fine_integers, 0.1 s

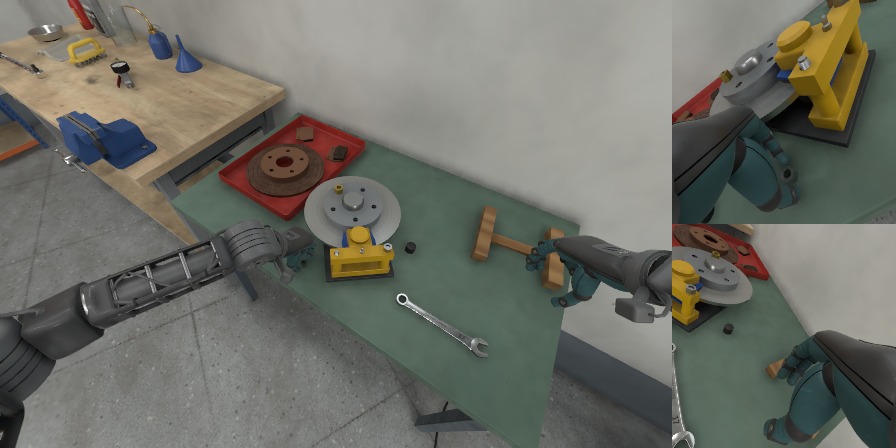R 468 -345 188, 0 -1 -100, 99 16 0, 51, tips 15 14 124, 23 80 125, 6 80 125, -10 40 66. L 573 112 18, 0 0 -100, -86 51 0, 16, tips 15 -25 124, 15 -69 125, 6 -43 74, -10 -40 66. Base. Camera 234 5 624, 61 4 -79, 7 -100 0
46775,-34453,18830,20330,23869,-127,5093,1483,1367,12424,2347,7966,12538,645,7953,12515,-1000,3993,6609,57325,11244,1770,15604,-27262,-57,1615,1486,-2479,12431,1520,-6868,12543,584,-4322,7432,-982,-4015,6563,0,0,0

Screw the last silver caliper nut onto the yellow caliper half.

46778,-34458,18834,20329,23869,-128,5138,1479,1377,12425,2344,8044,12538,642,8025,12514,-997,3993,6555,57315,11249,1271,15569,-27205,-102,1596,1501,-2475,12428,1498,-6892,12541,620,-4307,7394,-983,-4062,6564,1,-4,2
